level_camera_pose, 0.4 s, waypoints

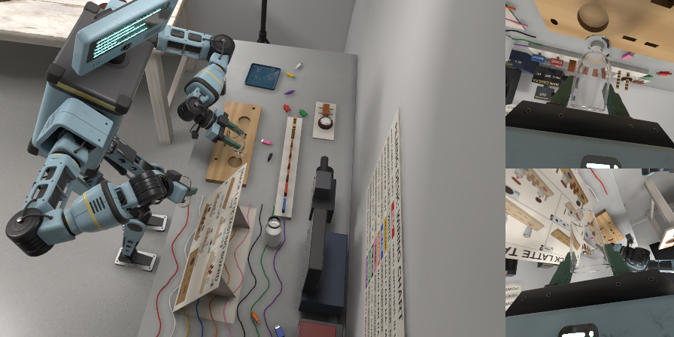R -171 1194 815, 36 75 55, -84 -1 55, 57. L -18 1356 1131, 79 60 -12, 16 0 99, 55. Base. Camera 1492, 2 80 59, 100 -2 0
R457798454536575555416499555057 L496839533579560488516500599055 B500500500

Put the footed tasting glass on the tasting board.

R457798454536575555416499555052 L491845527580559487516500599052
